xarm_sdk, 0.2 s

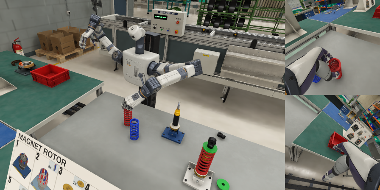R 286 -349 319, 0 0 -100, 100 0 0, 96, tips 15 -12 123, 21 106 124, 4 106 125, -13 107 122, -28 104 102. L 531 288 144, -15 -41 -90, -94 35 0, 30, tips 16 -15 124, 16 -77 125, 6 -43 71, -10 -40 63, -21 -39 57. Base. Camera 1175 848 783, -68 -48 -55, -60 80 4
right.set_servo_cartesian([286.3, -349.2, 318.9, 179.9, 0.0, 90.0])
right.set_gripper_position(850)
right.move_thumb(14.9, -12.0, 123.1)
right.move_index(21.1, 105.6, 124.2)
right.move_middle(3.9, 106.3, 125.3)
right.move_ring(-12.6, 106.7, 121.6)
right.move_little(-28.1, 104.4, 102.2)
left.set_servo_cartesian([531.4, 287.6, 143.6, -179.8, -25.7, -110.4])
left.set_gripper_position(267)
left.move_thumb(15.6, -14.9, 124.3)
left.move_index(15.9, -76.8, 125.4)
left.move_middle(6.5, -43.2, 70.8)
left.move_ring(-10.1, -39.9, 62.9)
left.move_little(-20.9, -39.3, 56.7)
base.move(0.0, 0.0, 0.0)

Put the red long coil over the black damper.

left.set_servo_cartesian([530.6, 288.3, 146.4, -179.8, -25.7, -110.4])
left.set_gripper_position(135)
left.move_thumb(16.5, -32.0, 121.8)
left.move_index(16.7, -58.9, 121.8)
left.move_middle(6.5, -43.2, 67.7)
left.move_ring(-10.1, -39.9, 60.7)
left.move_little(-20.9, -39.4, 54.7)
